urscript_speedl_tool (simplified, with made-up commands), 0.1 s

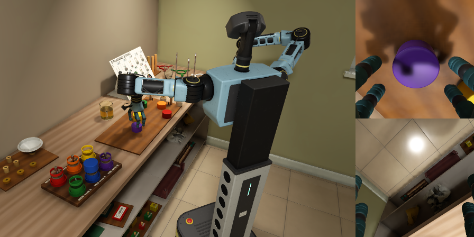R 401 643 1584, 0 100 0, -90 0 -43, 112, tips 19 -66 131, 19 66 131, -19 66 131, -19 -66 131. L -188 857 1371, 0 100 -1, -58 1 81, 72, tips 19 44 131, 19 -44 131, -19 -44 131, -19 44 131. Base. Camera 927, 3 51 86, 100 -6 0

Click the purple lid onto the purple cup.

right: speedl(in_tool([0.003, 0.001, -0.001, 0.00, 0.00, 0.00]), a=5)
right: rq_move(0)
right: set_thumb([0.000, 0.000, 0.000])
right: set_index([0.000, 0.000, 0.000])
right: set_middle([0.000, 0.000, 0.000])
right: set_ring([0.000, 0.000, 0.000])
left: speedl(in_tool([0.000, 0.000, 0.000, 0.00, 0.00, 0.00]), a=5)
left: rq_move(90)
left: set_thumb([0.000, 0.000, 0.000])
left: set_index([0.000, 0.000, 0.000])
left: set_middle([0.000, 0.000, 0.000])
left: set_ring([0.000, 0.000, 0.000])
set_base([0.000, 0.000, 0.00])
